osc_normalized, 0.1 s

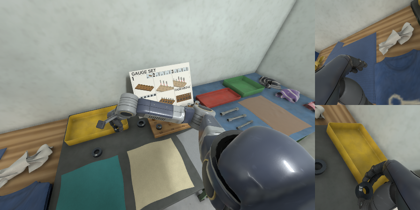R 530 -97 113, 1 0 -100, 97 25 1, 31, tips 15 23 124, 24 70 125, 7 70 125, -10 43 56, -22 42 51. L 372 442 222, 0 0 -100, -98 -21 0, 96, tips 15 12 123, 21 -106 124, 4 -106 125, -13 -107 122, -28 -104 102. Base. Head -34 41. Camera 103 -46 601, 62 -42 -66, -56 -83 0

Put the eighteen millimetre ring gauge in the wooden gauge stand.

[-0.027, -0.095, 0.000, 0.004, -0.004, -0.044, 0.65, 0.000, 0.000, 0.000, 0.000, 0.000, 0.000, 0.000, 0.000, 0.000, 0.000, 0.000, 0.000, 0.000, 0.000, 0.000, 0.000, 0.000, 0.000, 0.000, 0.000, 0.000, -1.00, 0.000, 0.000, 0.000, 0.000, 0.000, 0.000, 0.000, 0.000, 0.000, 0.000, 0.000, 0.000, 0.000, 0.000, 0.000, 0.000, 0.000, 0.000, 0.000, 0.000]
